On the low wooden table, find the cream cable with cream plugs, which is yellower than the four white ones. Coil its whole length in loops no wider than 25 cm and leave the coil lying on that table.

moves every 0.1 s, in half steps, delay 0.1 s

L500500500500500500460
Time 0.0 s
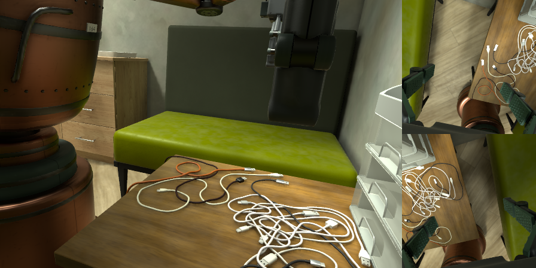C517 R519514301500600500467500405138e438449271 L552510432500600500467500405138e506455509

L502512494500498500460
L507530485500494500460
L512558472500490500460
L518580460500484500460
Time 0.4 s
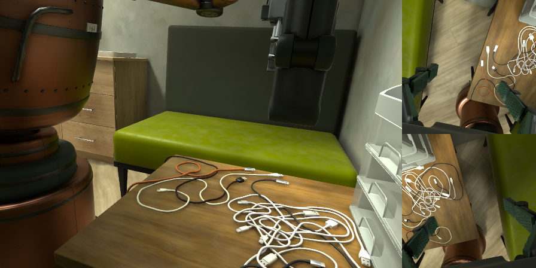C517 R520514301500600500467500405138e438449271 L553514430500600500470500405119e507457507

L521598452500480500460
L522608446501476498460
L524612447501474498460
L524614447499474498460
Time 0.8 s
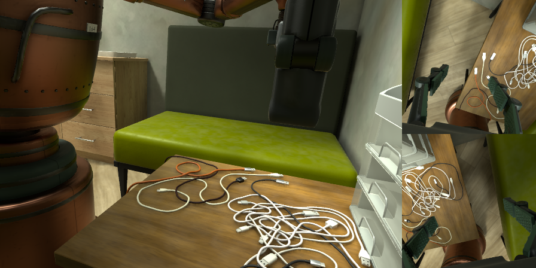C517 R520514301500600500467500405138e438449271 L557530422499600500482500402088e510465500

L524612449499474498460
L523610451499476498460e503554440
L520606456501478498465
L518600461499480498500
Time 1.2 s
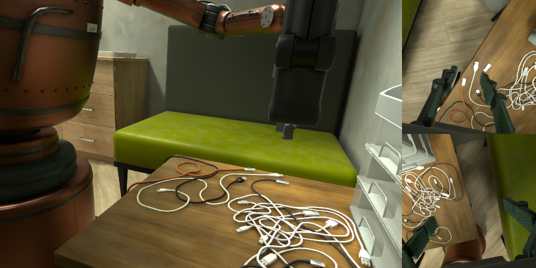C517 R520514301500600500467500405138e438449271 L561551413499600500497500400051e511477488

L513588470499484498500
L510574482
L505548491
L501524498499498498500
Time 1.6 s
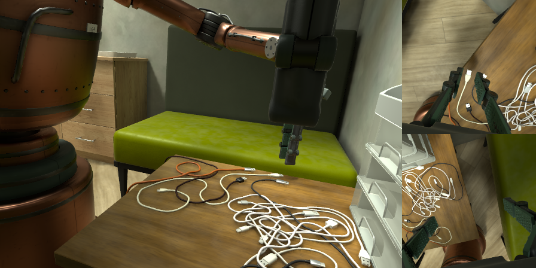C517 R520514301500600500467500405138e438449271 L563566408499600500506500400030e511485479

L500506500
hold
hold
L500500500500500500496
L496512501
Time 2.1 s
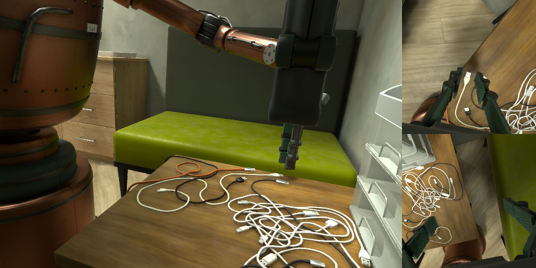C517 R520514301500600500467500406138e438449271 L564568408500600500507500400030e510487478

L490524499
L485532500
L485528500
L485524500
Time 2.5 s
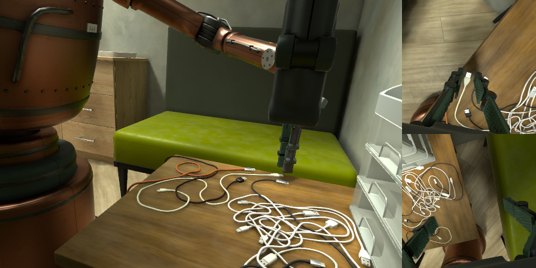C517 R520514301500600500467500406138e438449271 L562572408500600500507500400026e509489478

L485518500
L487516500
L489512501
L494508500
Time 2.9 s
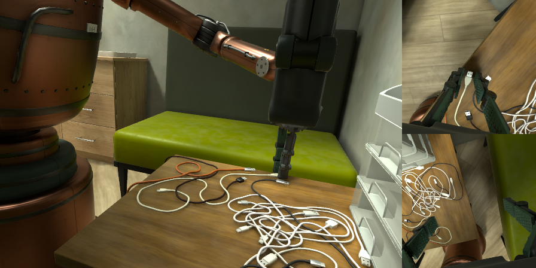C517 R520514301500600500467500405138e438449271 L560576408500600500507500400026e508491479

L496504499
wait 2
L496502499
L496500499500500500490
L498500499500500500490
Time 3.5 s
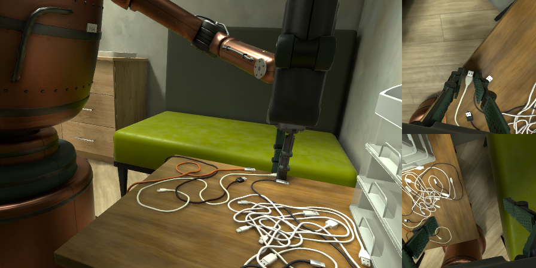C517 R520514301500600500467500405138e438449271 L559576408500600500507500400026e508491479

L498500499500500500475
hold
hold
hold
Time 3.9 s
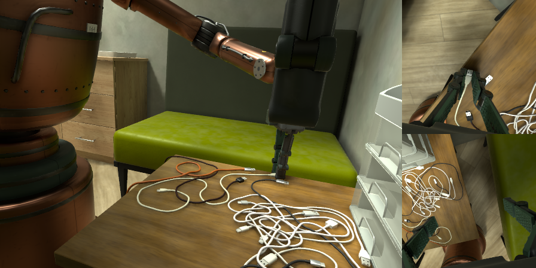C517 R519514301500600500467500406138e438449271 L559577408500600500507500400015e508491479

L500496500
L497480497500504500500
L494458492500508500500
L489432486500514500500e514464508
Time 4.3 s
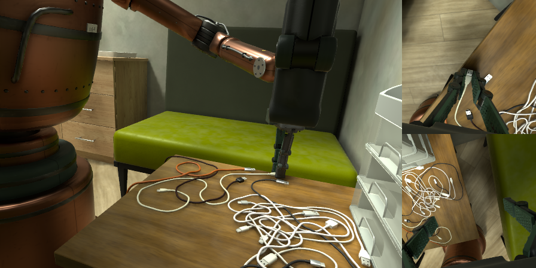C517 R520514301500600500467500406138e438449271 L559575407500600500505500400015e508491479

L484414483500518500500e519454506
L480400477500522500500
L475392472501526502500
L472386462501534502500
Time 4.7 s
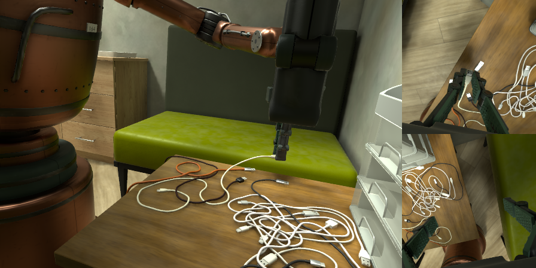C517 R520514301500600500467500406138e438449271 L556559404501600500494500400015e510484481

L467384457501542502500
L461384449500548500500
L457386443500552500500
L451392433501552502500e518444453
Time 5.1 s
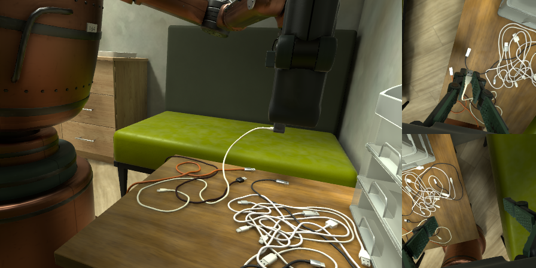C517 R520514301500600500467500406138e438449271 L550539396501600500468500405015e514475479

L447396428501552502500e517444444
L442404422501552502500
L435410418500554500500
L430420412500554500500
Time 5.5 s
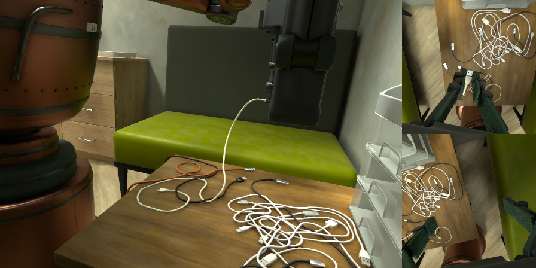C517 R519514301500600500467500406138e438448271 L540520382500600500439500421015e517465470

L425428409500554500500e504456418
L419438402499556502500e501438415
L415448401500562500500e495440411
L409460400498576499500e488456409
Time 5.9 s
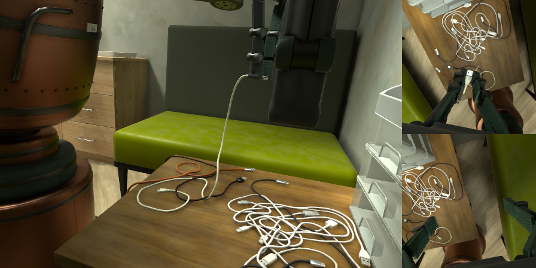C517 R520514301500600500467500406138e438449271 L527508365500600500415500447015e518457455

L404474402498590499500
L401488412498602499500
L397500425500606500500
L395510446500608500500
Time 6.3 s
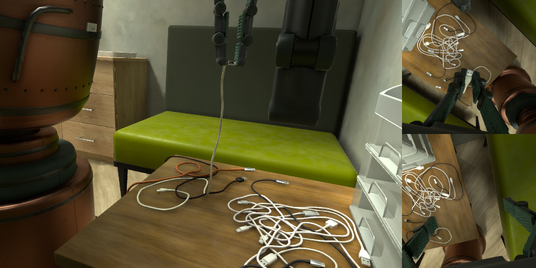C517 R519514301500600500467500406138e438449271 L507503346501600500400501509015e514451435

L391520465501608502500
L392530491499608502500
R499498502 L395540510499608502500
L399546530499608502500
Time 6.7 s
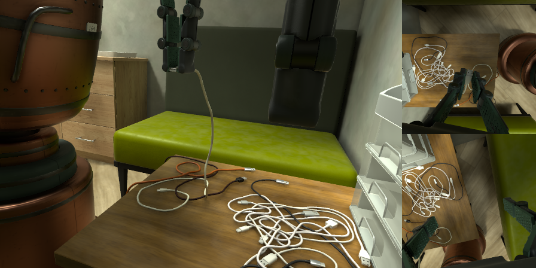C517 R519514301500600500467500405138e438448271 L488508342501600500428501570015e512454428

L405548545502608501500e503526509
L416548556502608501500e507524519
L426552566502608501500e508526528
L440552574501606502500
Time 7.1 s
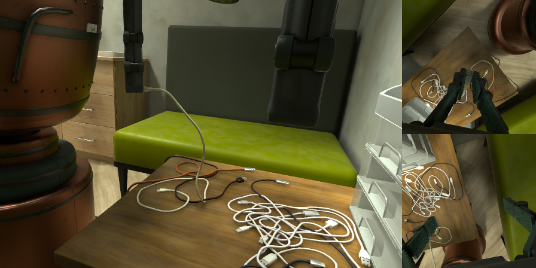C517 R519514301500600500467500406138e438449271 L472517351501600500489500599015e512459431

L452554577501606502500
L465556581502608501500
L480558582502608501500
L490560581500608500500
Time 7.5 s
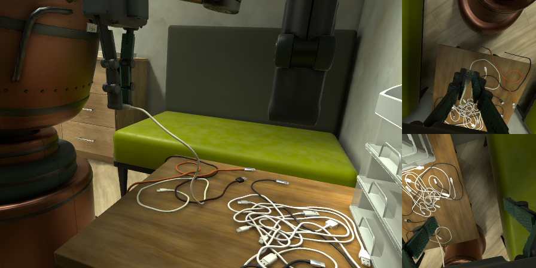C517 R520514301500600500467500405138e438449271 L465526364501600500546500589015e514463437

L501562580502608501500
L513568581500608500500
L525572578502608501500
L536576575500604500500
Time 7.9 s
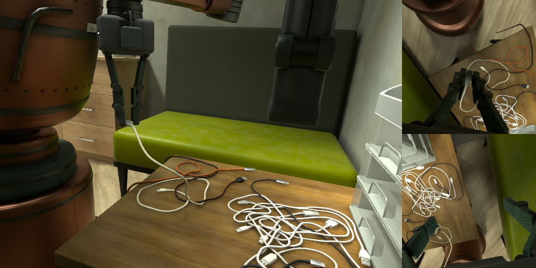C517 R519514301500600500467500406138e438449271 L466540380500600500594500533015e516468454

L544578568500600500500
L551578559500588500500
L557576548500576500500
L558570536500560500500
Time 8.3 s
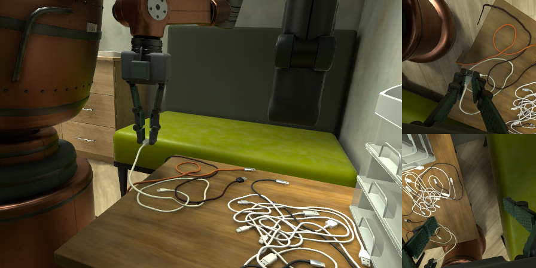C517 R519514301500600500467500406138e438449271 L475554391500600500597500477015e516469468

L555566525500550500500
L550562515500538500500
L546558506501530498500e505478491
L540552499500522500500e513438458
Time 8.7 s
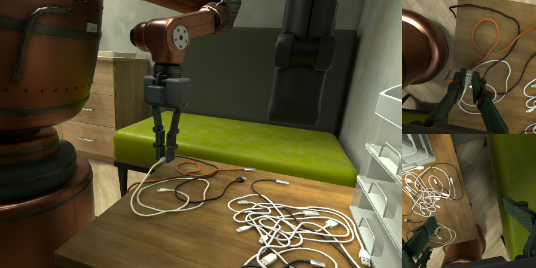C517 R519514301500600500467500406138e438449271 L483565394499600500589501454015e516470473

L537544496499516498500e516410432
L530538497498512499500e511420434
L526532497500508500500e504444445
L515518498e502470467
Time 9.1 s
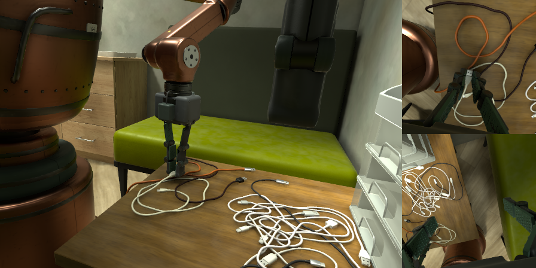C517 R519514301500600500467500406138e438449271 L490574394500600500583500444015e518455461

L507506498e501486484
Le501496496
hold
hold
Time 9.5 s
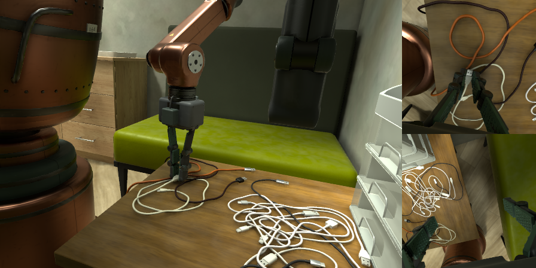C517 R520514301500600500467500405138e438449271 L491575394500600500583500444015e518454459

hold
hold
L500500500500500500515
hold
hold
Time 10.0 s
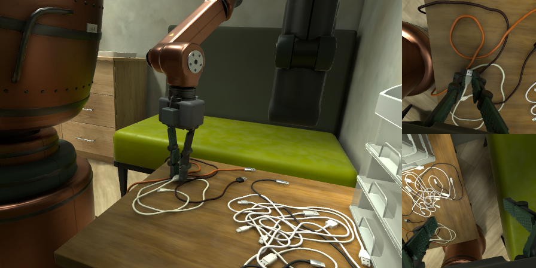C517 R520514301500600500467500406138e438449271 L491575394500600500583500444016e518454459

hold
hold
hold
L499492502500496500500
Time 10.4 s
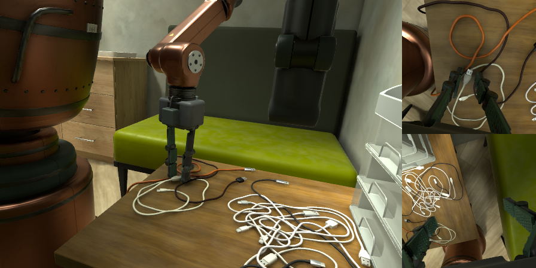C517 R519514301500600500467500406138e438449271 L491575394500600500583500444030e518454459

L499476502500490500500
L500456500500482500540
L500440500500474500540
L499430498500470500540
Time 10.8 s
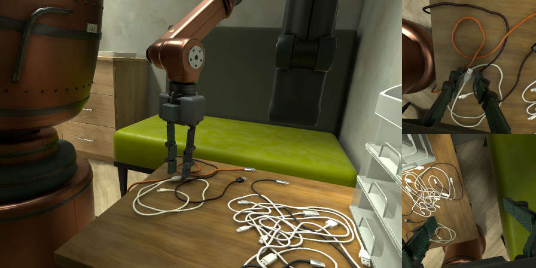C517 R519514301500600500467500405138e438449271 L491570394500600500586500450032e519450461

L500422500500466500540
L498414499500462500538
L499408502500458500500
L498402499500456500500
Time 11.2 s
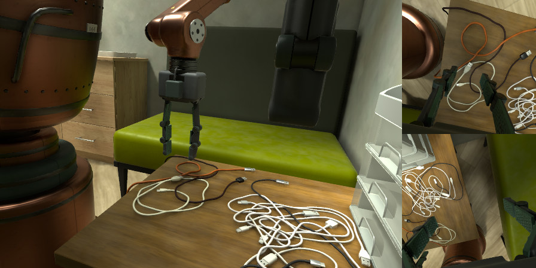C517 R519514301500600500467500406138e438449271 L491558394500600500594500467059e518443464

L500396500500454500500
L500396500502452501500
L500400500502454501500
L498412499502460501500
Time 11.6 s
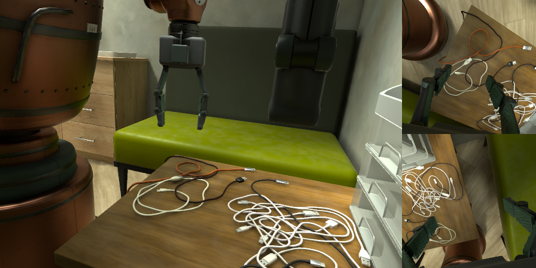C517 R519514301500600500467500406138e438449271 L491537394500600500600500499080e516428470

L500430500502468501500e487448515
L498454499500478500500e489462507
L500476500
hold
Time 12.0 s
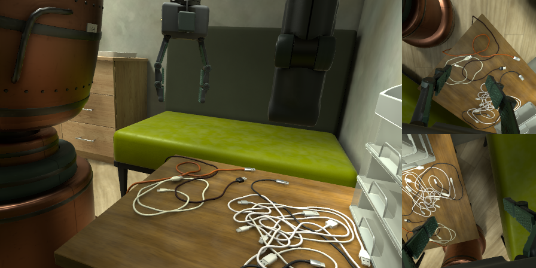C517 R519514301500600500467500405138e438449271 L491525394500600500598500518080e514421472

hold
hold
hold
hold
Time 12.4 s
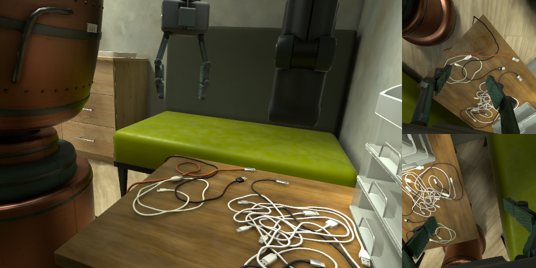C517 R519514301500600500467500405138e438449271 L491525394500600500598500519080e514420472

hold
hold
hold
hold
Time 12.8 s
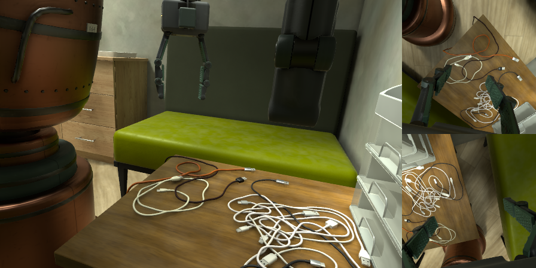C517 R519514301500600500467500405138e438449271 L491525394500600500598500519080e514420472

hold
hold
hold
hold
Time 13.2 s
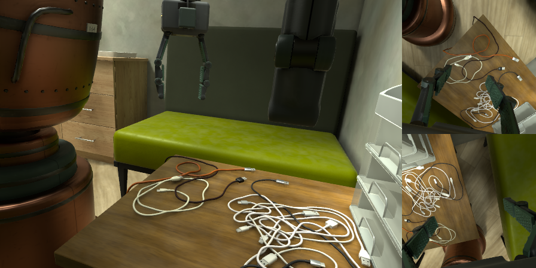C517 R519514301500600500467500405138e438449271 L491525394500600500598500519080e514420472

done
